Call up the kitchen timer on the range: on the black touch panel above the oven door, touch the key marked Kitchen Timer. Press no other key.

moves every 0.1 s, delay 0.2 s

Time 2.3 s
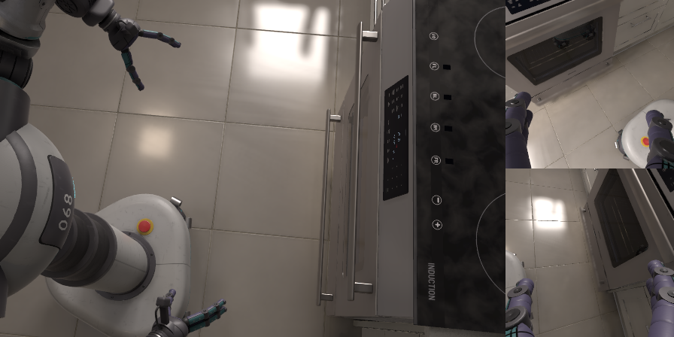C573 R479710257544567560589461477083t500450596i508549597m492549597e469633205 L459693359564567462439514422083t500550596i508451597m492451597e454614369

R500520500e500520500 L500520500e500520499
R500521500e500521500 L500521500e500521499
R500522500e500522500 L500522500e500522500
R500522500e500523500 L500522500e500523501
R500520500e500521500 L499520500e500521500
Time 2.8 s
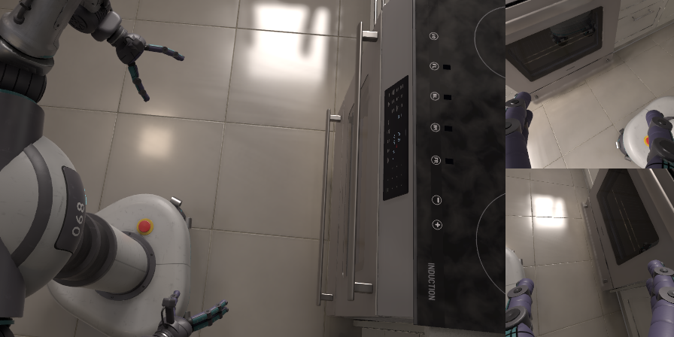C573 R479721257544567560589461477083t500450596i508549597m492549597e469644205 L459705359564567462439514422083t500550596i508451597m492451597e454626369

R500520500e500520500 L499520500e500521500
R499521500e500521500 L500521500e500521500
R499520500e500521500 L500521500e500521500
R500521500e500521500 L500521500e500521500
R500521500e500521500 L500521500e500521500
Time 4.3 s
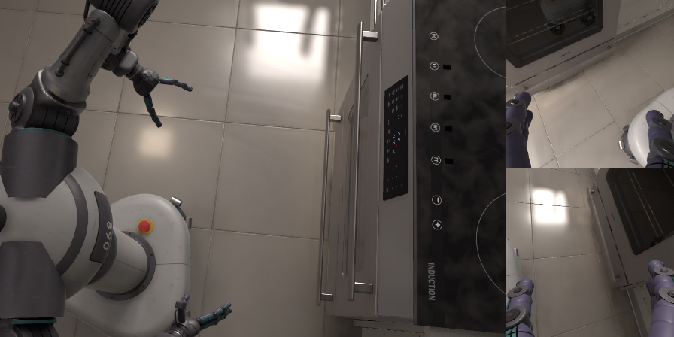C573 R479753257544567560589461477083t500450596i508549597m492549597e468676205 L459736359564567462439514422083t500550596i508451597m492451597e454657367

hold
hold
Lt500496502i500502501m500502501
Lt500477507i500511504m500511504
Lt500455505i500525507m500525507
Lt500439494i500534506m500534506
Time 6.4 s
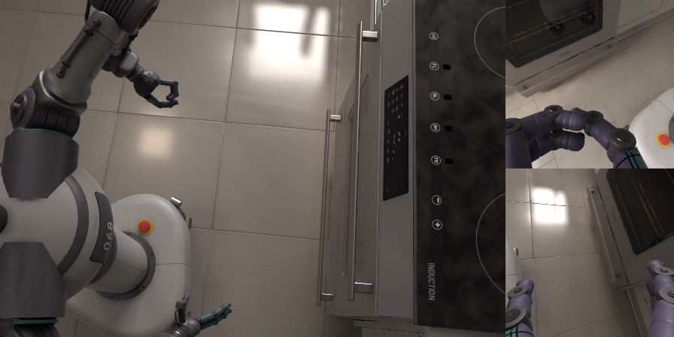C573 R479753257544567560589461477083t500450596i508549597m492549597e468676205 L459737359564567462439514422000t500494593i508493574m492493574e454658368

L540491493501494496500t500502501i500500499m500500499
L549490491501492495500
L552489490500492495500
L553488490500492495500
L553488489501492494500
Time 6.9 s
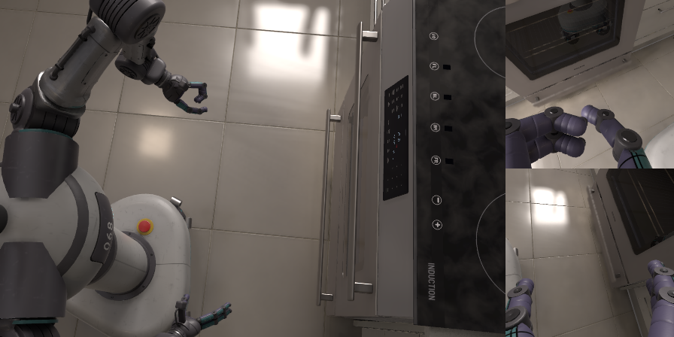C573 R479753257544567560589461477083t500450596i508549597m492549597e468676205 L479733355572562469449518416000t500500596i508493571m492492571e456653360

L553488488501492494500
L552487487500491495500
L552487487500491495500e510501473
L552487487501492494500e512504472
L552487487501492494500
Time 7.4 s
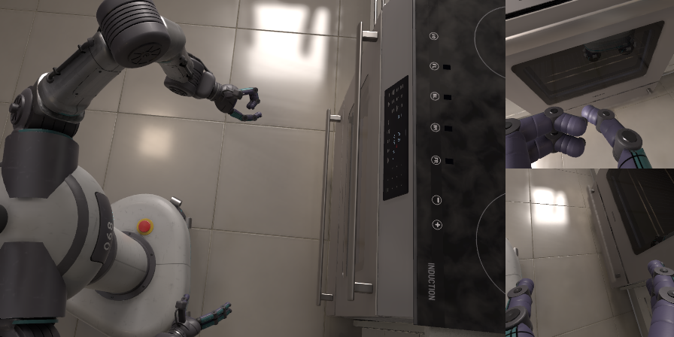C573 R479753257544567560589461477083t500450596i508549597m492549597e468676205 L507727349581555481464523410000t500500596i508493571m492492571e460649348

L552487487501492494500
L552487487501492495500
L552487487500491495500
L549487488500492495500
L542489489501493495500
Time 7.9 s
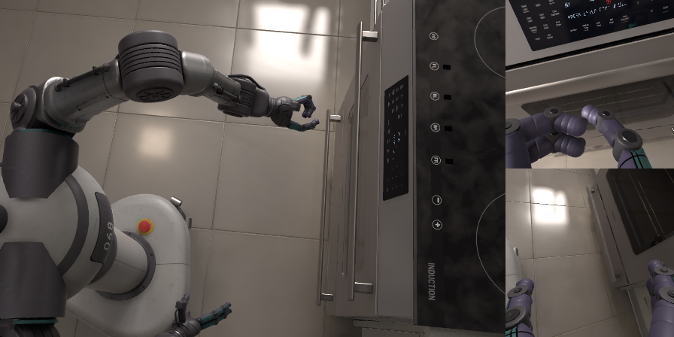C573 R479753257544567560589461477083t500450596i508549597m492549597e468677205 L535720343588547495480527406000t500500596i508493571m492492571e466654336

L533491491501495496500
L524493493500496497500
L514495496
L506498498
hold
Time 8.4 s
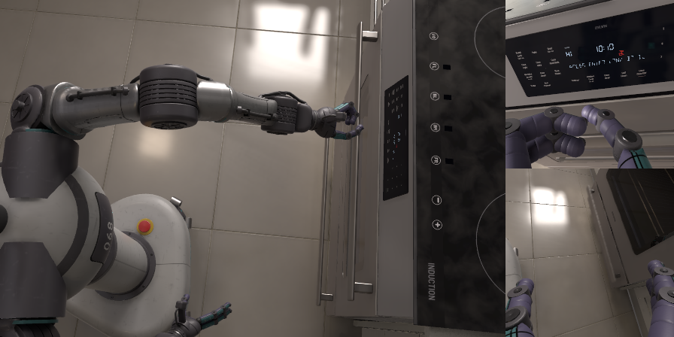C573 R479753257544567560589461477083t500450596i508549597m492549597e468676205 L554715338591541504492528404000t500500596i508493571m492492571e471663328

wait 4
L500499501
hold
L499499501
hold
hold
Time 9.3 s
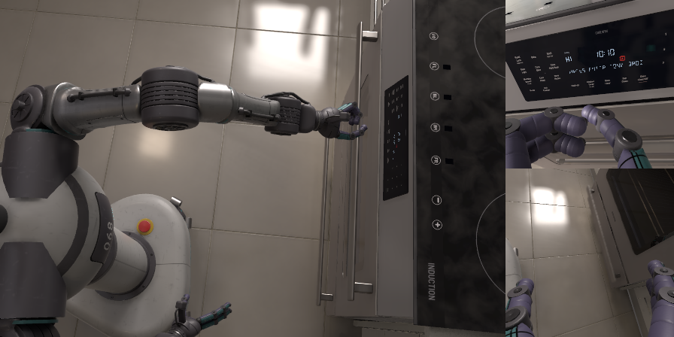C573 R479753257544567560589461477083t500450596i508549597m492549597e468677205 L555715338591541504492528404000t500500596i508493571m492492571e472664328

L506502500
L512505501
L516507501
L517507501
L517507500
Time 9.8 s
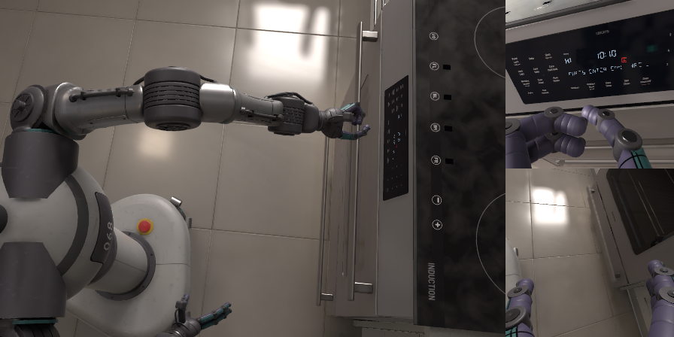C573 R479753257544567560589461477083t500450596i508549597m492549597e468677205 L557716338591541504492528404000t500500596i508493571m492492571e473666329

L516507500
L512505500
L508503500
L506501500
L504501500
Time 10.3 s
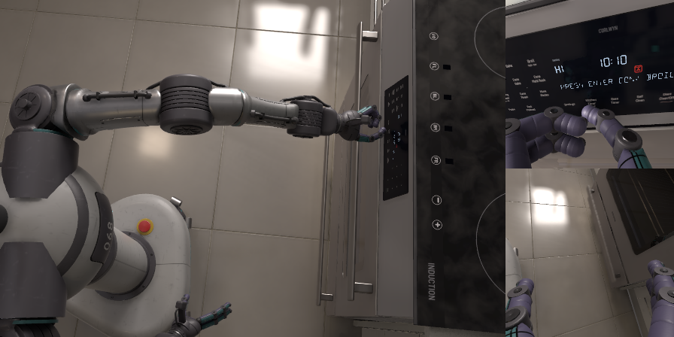C573 R479753257544567560589461477083t500450596i508549597m492549597e468677205 L565719338591541504492528404000t500500596i508493571m492492571e476679332

hold
hold
L494498500t500502502
L485494500t500503502
L477487500t500502501
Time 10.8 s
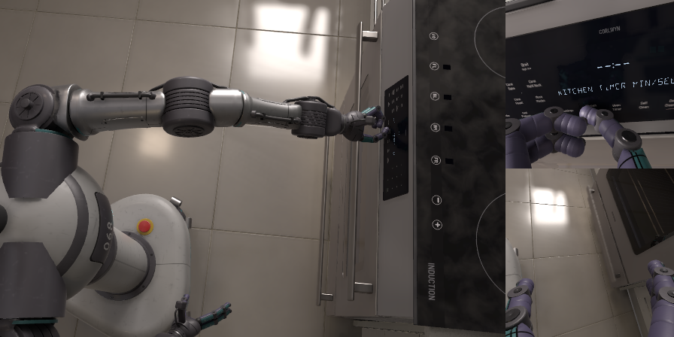C573 R479753257544567560589461477083t500450596i508549597m492549597e468677205 L567720338591541504492528404000t500498595i508493571m492492571e476682333

L472481500t500501500e488457485
L469477500t500499500e484457485
L468475499e482460488
L472478498e482467492
L479482497e485476494
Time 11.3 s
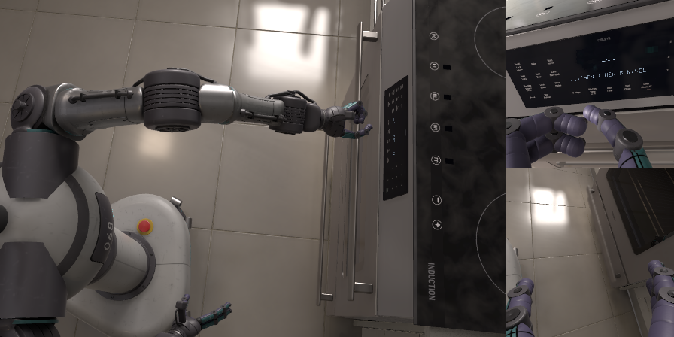C573 R479753257544567560589461477083t500450596i508549597m492549597e468676205 L553711338591541504492528404000t500500597i508493571m492492571e469659326

L489490498e491487497
Le497496499
L499500500
hold
hold
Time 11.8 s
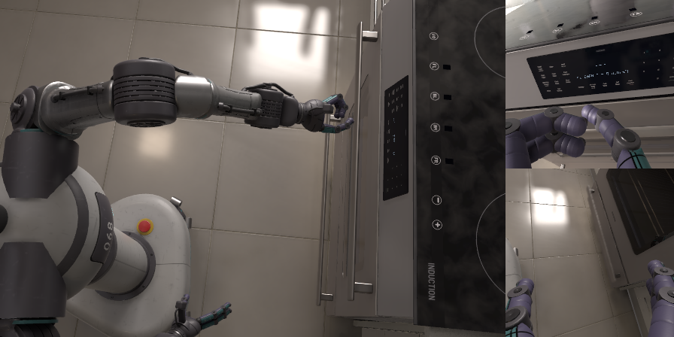C573 R479753257544567560589461477083t500450596i508549597m492549597e468677205 L546705337591541504492528404000t500500597i508493571m492492571e465652324

Lt500501499
Lt500508502i500498507m500498507
Lt500524505i500487521m500487521
Lt500539503i500469525m500469525
Lt500540498i500463517m500463517
Lt500529495i500473506m500473506
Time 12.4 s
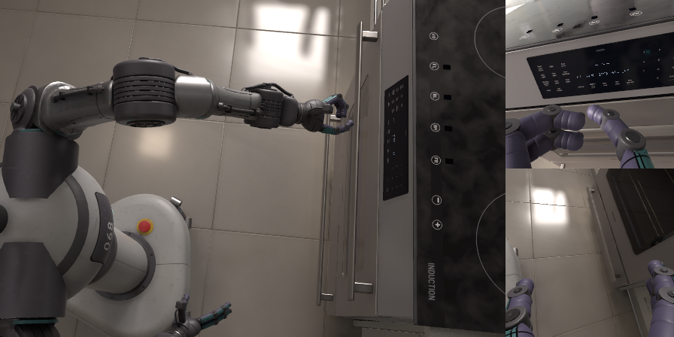C573 R479753257544567560589461477083t500450596i508549597m492549597e468677205 L546705337591541504492528404007t500508599i508490580m492490580e465652324

Lt500516495
Li500494499m500494499
hold
hold
Lm500499500
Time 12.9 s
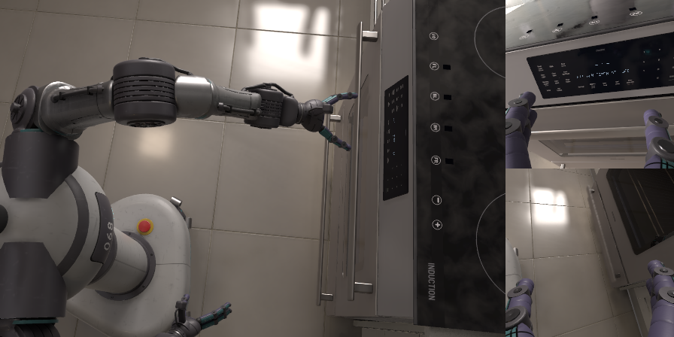C573 R479753257544567560589461477083t500450596i508549597m492549597e468677205 L546705337591541504492528404083t500549596i508453597m492453597e465652324

hold
hold
hold
hold
hold
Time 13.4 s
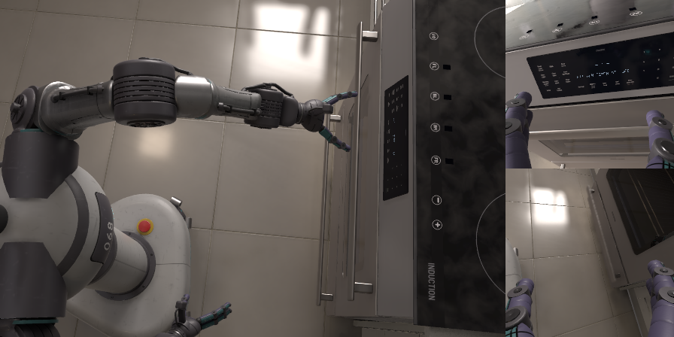C573 R479753257544567560589461477083t500450596i508549597m492549597e468677205 L546705337591541504492528404083t500550596i508451597m492451597e465652324

hold
hold
hold
hold
hold
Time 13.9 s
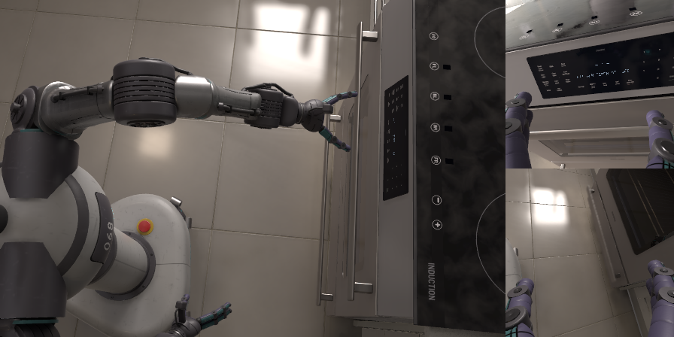C573 R479753257544567560589461477083t500450596i508549597m492549597e468677205 L546705337591541504492528404083t500550596i508451597m492451597e465652324

done
